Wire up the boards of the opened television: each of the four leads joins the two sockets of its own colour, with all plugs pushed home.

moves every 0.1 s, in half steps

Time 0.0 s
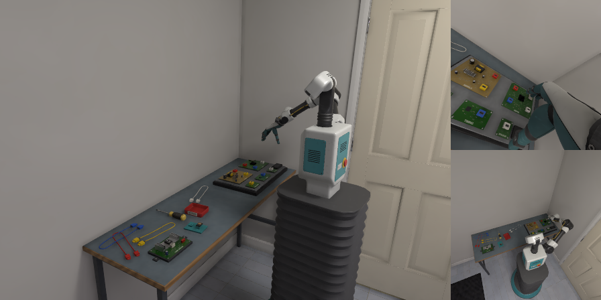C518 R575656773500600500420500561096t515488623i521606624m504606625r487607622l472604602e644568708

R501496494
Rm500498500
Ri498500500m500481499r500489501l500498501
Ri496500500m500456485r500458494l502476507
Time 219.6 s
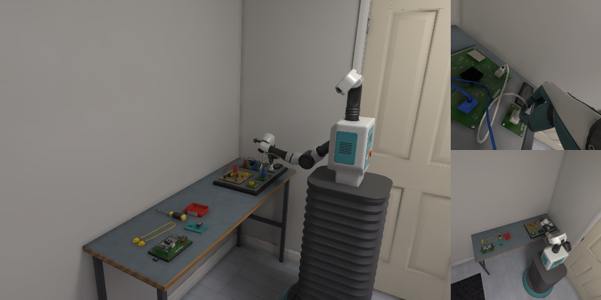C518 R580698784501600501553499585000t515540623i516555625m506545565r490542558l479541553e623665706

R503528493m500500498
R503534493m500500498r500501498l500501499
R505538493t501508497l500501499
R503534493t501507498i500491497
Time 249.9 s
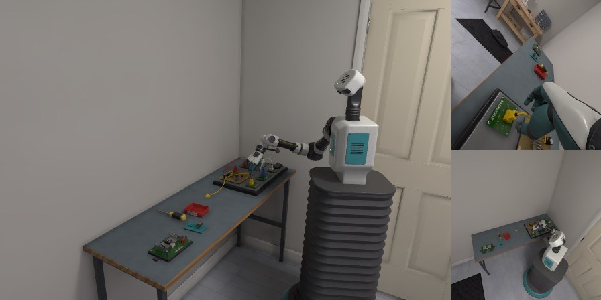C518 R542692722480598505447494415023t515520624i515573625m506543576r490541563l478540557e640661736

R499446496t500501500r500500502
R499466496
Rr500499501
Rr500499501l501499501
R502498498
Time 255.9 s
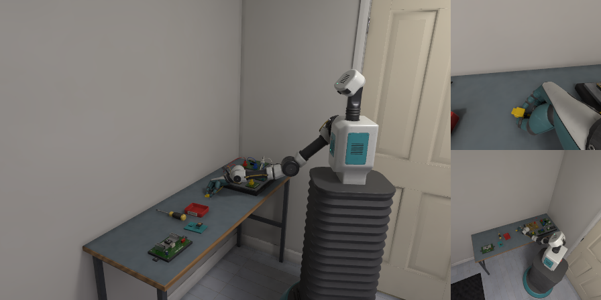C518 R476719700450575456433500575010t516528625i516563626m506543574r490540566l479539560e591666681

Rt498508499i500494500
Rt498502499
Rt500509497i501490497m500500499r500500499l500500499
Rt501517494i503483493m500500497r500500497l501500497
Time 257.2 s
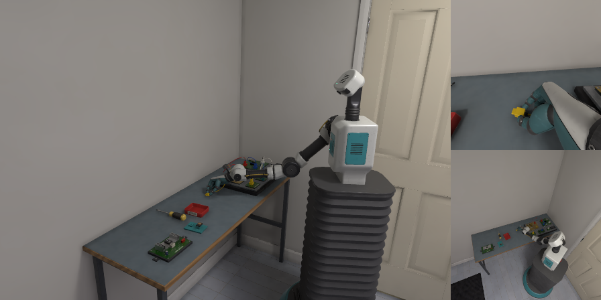C518 R476716701451575455432498573005t516532624i516560626m506544565r490541558l479540552e593667681

R511430514512478509500t502523492i504478491m500500497l500501499
R519432518517472511500t501516495i502484494m500501498r499501498l500501499
R524434525519468512500t501518494i502482493
R531438526519468512500t502517495i501484494r500501499l500501499
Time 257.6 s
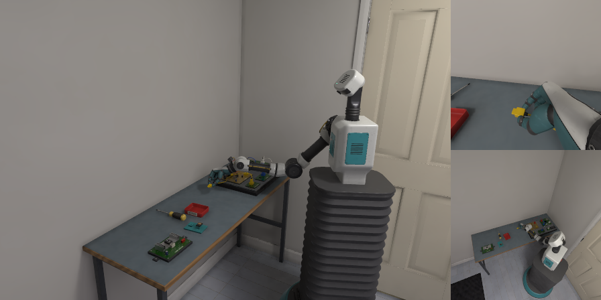C518 R480703705454576455420485558006t516531625i515561626m506545563r490542556l478541551e598671687

R535440527520468514500t502519494i503482493r500502499
R539444528520468514500l500501500
R541448528521468512500t502522492i503479491
R544450531523468511500t502519494i503482494
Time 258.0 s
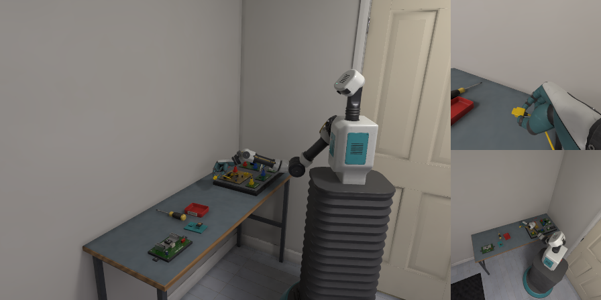C518 R487692711457579457411471535006t516531625i515560625m506545563r490543555l478542551e605673697

R546454531523468511500t502522492i504479492
R546458533523470511500t502525490i504476490
R546462533523470511500t503528489i505473488
R549466534523472511500t504530487i503469485
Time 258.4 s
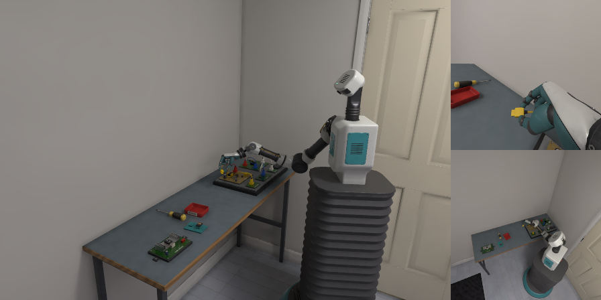C518 R497685719459583461409460510005t513533624i519561626m506545563r490543555l478542551e612672710

R551468536525472511500t507532486i501466482
R552470537525472509500t507530487i505469485
R550472538527472508500t504522492i504477491m500501499
R550478540528472508500t502518494i503482493l500500499
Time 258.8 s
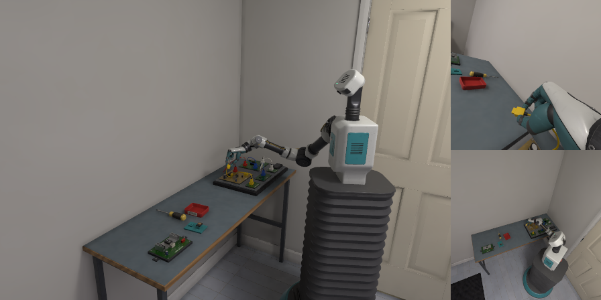C518 R506680726460586468412454488006t517532624i515561626m506545562r490543555l478542551e621667724

R550482540528474508500t502516495i503484494
R553486543528476508500t501516495
R551490544528476508500m500500501l501500501
R551496546528476508500
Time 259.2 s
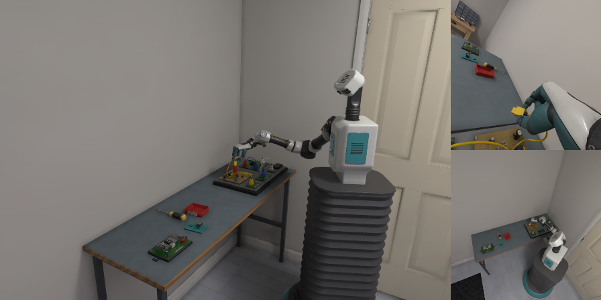C518 R517678737459589480420455461007t517531625i516561626m507546562r490543555l478542550e630659736

R551500546530476507500
R549504546530476507500
R549508546532476507500
R548516547532478507500
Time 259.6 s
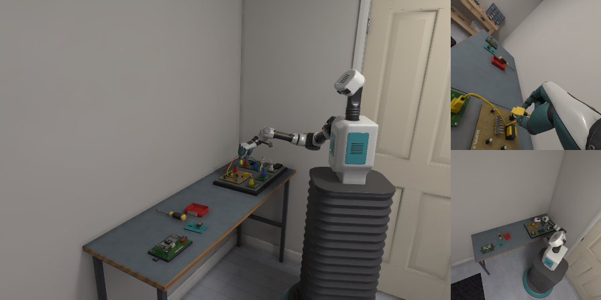C518 R527680747457590493431462439007t517531625i516561626m507546562r490543555l478542551e639648745

R547522545530480507500
R546528541531480509500
R543534537531480509500
R540540532529480510500
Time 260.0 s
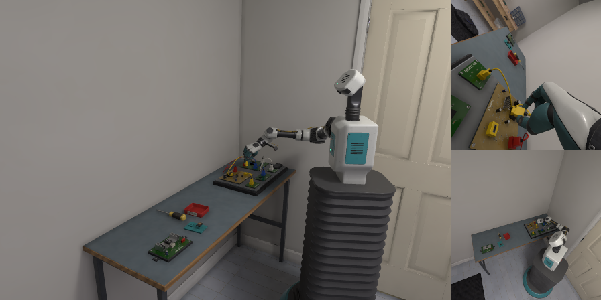C518 R535687757451587506442473423007t517531625i516561626m507546562r490543555l478542551e646640750

R537544526527480510500
R531546520523484509500
R523546511516490507500
R513536503509494504500
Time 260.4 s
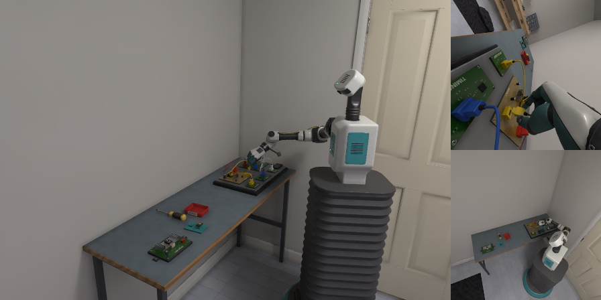C518 R541696761445582512452481415007t517531625i516561626m507546562r490543555l478542551e649639751

R506518499
hold
R500496498502500500500
hold
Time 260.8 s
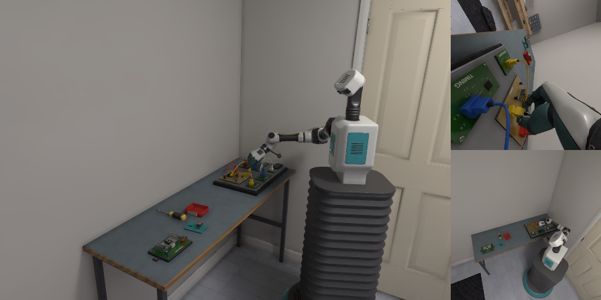C518 R541698761444582513453482414007t517531625i516561626m507546562r490543555l478542551e649641750

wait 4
R499496496
Rt499516495i502483494
hold
R502496498
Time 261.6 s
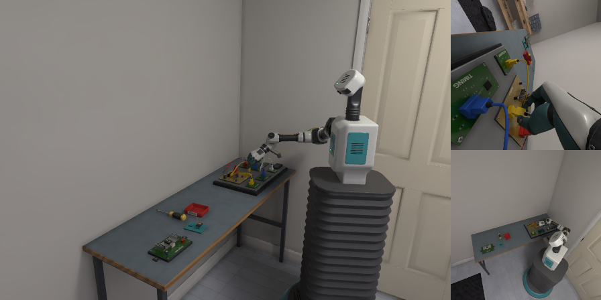C518 R541698761444582513453482414007t516531625i515561626m507546562r490543555l478542551e649641750

hold
R500496498
R493500495502502502500
R484504493503504503500t502515496i503484495
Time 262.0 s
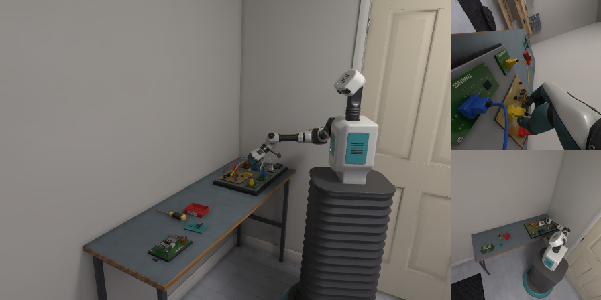C518 R541698761444582513453482414007t516531625i515561626m507546562r490543555l478542551e649641749

R477506491503504503500
R478504493502504502500
R480506494t501515495
R483504498i502485495
